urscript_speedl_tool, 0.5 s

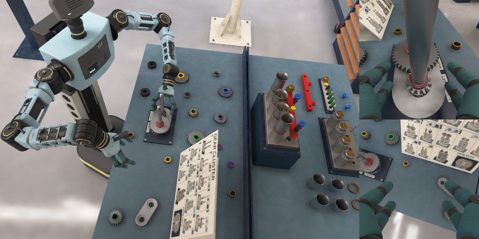R -171 949 471, 49 87 10, 20 1 -98, 79, tips 19 -48 131, 19 48 131, -19 48 131, -19 -48 131. L -54 1183 839, -19 50 -85, -98 0 22, 87, tips 19 51 131, 19 -52 131, -19 -52 131, -19 52 131. Base. Camera 2113, 3 83 55, 100 -3 0

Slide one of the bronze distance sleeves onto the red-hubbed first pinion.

speedl(in_tool([0.000, -0.001, 0.000, 0.00, 0.00, 0.00]), a=5) # right
rq_move(73) # right
set_thumb([0.000, 0.000, 0.000]) # right
set_index([0.000, 0.000, 0.000]) # right
set_middle([0.000, 0.000, 0.000]) # right
set_ring([0.000, 0.000, 0.000]) # right
speedl(in_tool([0.005, 0.145, -0.100, -0.16, -0.01, 0.10]), a=5) # left
rq_move(109) # left
set_thumb([0.000, -0.024, 0.000]) # left
set_index([0.000, 0.024, 0.000]) # left
set_middle([0.000, 0.025, 0.001]) # left
set_ring([0.000, -0.025, 0.001]) # left
set_base([0.000, 0.000, 0.000])
